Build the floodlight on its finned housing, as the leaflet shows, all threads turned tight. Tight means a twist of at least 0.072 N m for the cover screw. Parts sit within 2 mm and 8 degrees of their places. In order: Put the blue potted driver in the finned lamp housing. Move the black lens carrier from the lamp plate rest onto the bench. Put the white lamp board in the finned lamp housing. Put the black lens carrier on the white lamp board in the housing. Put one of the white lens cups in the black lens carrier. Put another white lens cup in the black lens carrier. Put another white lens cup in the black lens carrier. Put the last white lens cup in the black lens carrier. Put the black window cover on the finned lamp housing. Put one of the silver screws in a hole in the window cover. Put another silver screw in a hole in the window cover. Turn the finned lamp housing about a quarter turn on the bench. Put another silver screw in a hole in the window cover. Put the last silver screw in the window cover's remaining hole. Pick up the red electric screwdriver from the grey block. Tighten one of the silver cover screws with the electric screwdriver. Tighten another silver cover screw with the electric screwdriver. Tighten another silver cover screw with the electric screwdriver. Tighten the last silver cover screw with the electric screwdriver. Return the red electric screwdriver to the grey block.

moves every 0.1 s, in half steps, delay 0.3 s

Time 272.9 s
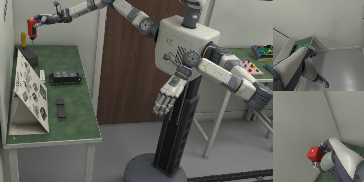C532 R363715743433542438433502574036t515521624i520572625m504573625r488572621l472571609e483658742 L555692525500600500564500577096t515512623i521394624m504394625r487393622l472396602e650668528

hold
hold
R491504505503500503500
R485510509505500504500
R484516510
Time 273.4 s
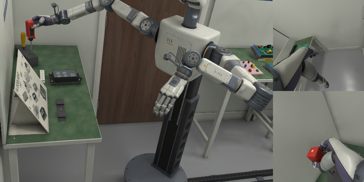C532 R362716744432542439434501575036t515521624i520572625m504573625r488572621l472571609e482660741 L556692525500600500564500577096t515512623i521394624m504394625r487393622l472396602e650668528

R489516510
R495518506
R499516502
R500518500
R500522500
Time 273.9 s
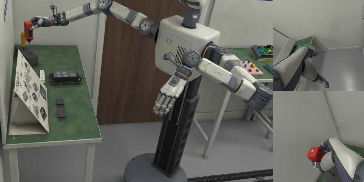C532 R359720746432542440434499575036t515521624i520572625m504573625r488572621l472571609e479666739 L555692525500600500564500577096t515512623i521394624m504394625r487393622l472396602e650668528

R501532498
R502538501
R503554497
R500568496t500533489i499481495
R494560493t503535487i500482495
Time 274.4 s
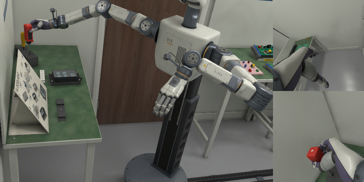C532 R359724746431541440434498575036t516522624i521573625m504572625r488572621l472571609e478670737 L556692525500600500564500577096t515512623i521394624m504394625r487393622l472396602e650668528

R495530502
R504512500
R507504499
hold
hold
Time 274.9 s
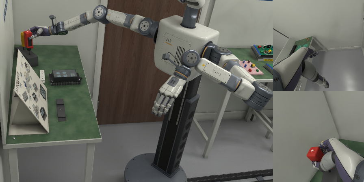C532 R358736746432542440434499575036t516522624i521573625m504573625r488573621l472571609e476679734 L555692525500600500564500577096t515512623i521394624m504394625r487393622l472396602e650668528

hold
Rt505534488
hold
hold
hold
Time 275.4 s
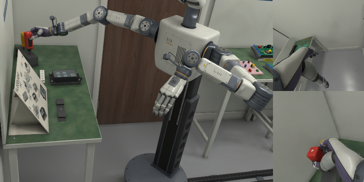C532 R358737746432542440434499575036t516522624i521573625m504573625r488573621l472571609e476679733 L555692525500600500564500577096t515512623i521394624m504394625r487393622l472396602e650668528

R501498498
Rt506533489i499482496
R503496499
hold
hold
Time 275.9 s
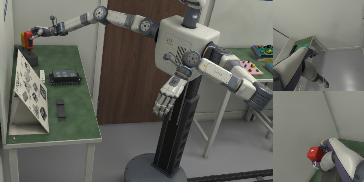C532 R359737746432542440434498575036t516522624i521573625m504573625r488573621l472571609e476679733 L555692525500600500564500577096t515512623i521394624m504394625r487393622l472396602e650668528

hold
Rt503517496i500491498m500495499r500498500
Rt499500500i500499500m500499500r500499500
Rt500498500i500502500m500502500r500502500l500502500
Rt501497500i500504500m500504500r500504500l500505500
R500498500t501489499i500511500m500511500r500511500l500514500
Rt500486499i500513500m500513500r500512500l501513500
R500502500500500500500t499491500i500507500m500507500r500508500
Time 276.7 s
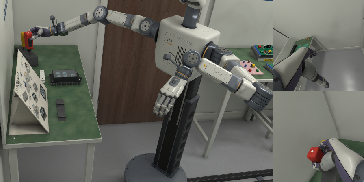C532 R359736746432542440434499575041t515519625i521575625m504575625r488574621l472572609e476679734 L556692525500600500564500577096t515512623i521394624m504394625r487393622l472396602e650668528

R500502500l500504500
Rl500503500
Rt500501500
R506498505
R516492514
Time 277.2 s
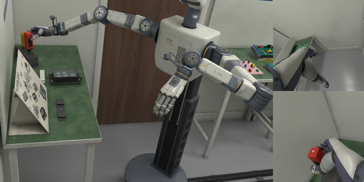C532 R359736746431542440434499575064t515507624i521586625m504586625r488586621l473587610e476679734 L556692525500600500564500577096t515512623i521394624m504394625r487393622l472396602e650668528

R530482527
R545470541
R560462552
R572456559
R573456562
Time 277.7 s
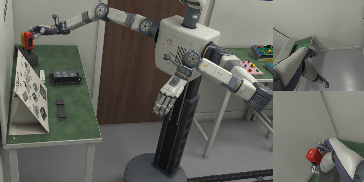C532 R364733751431542440434499575063t515508624i521586625m504586625r488586622l473588609e478672737 L555692525500600500564500577096t515512623i521394624m504394625r487393622l472396602e650668528

R568458558
R553468546
R540476534
R522488519
R509494509
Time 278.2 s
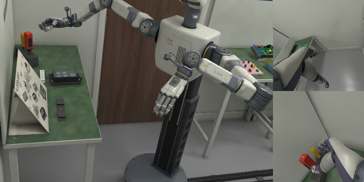C532 R380724764431542441434498575063t515508624i521586625m504586625r488586621l473588609e482657741 L556692525500600500564500577096t515512623i521394624m504394625r487393622l472396602e650668528

hold
hold
hold
hold
hold
R498504499
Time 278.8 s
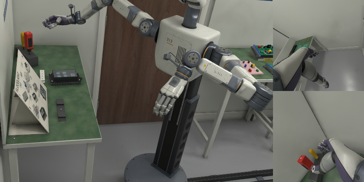C532 R384721768431542440434499575063t515508624i521586625m504586625r488586621l473588609e484653741 L556692525500600500564500577096t515512623i521394624m504394625r487393622l472396602e650668528

hold
hold
hold
hold
hold
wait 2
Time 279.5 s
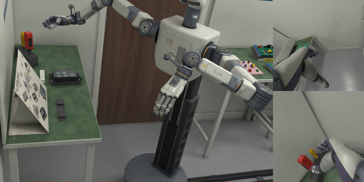C532 R383722767431542440434499575063t515508624i521586625m504586625r488586621l473588609e484653741 L556692525500600500564500577096t515512623i521394624m504394625r487393622l472396602e650668528

hold
hold
hold
hold
hold
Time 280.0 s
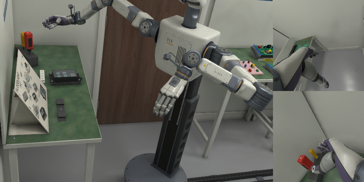C532 R384722767431542440434499575063t515508624i521586625m504586625r488586621l473588609e484653741 L556692525500600500564500577096t515512623i521394624m504394625r487393622l472396602e650668528

done
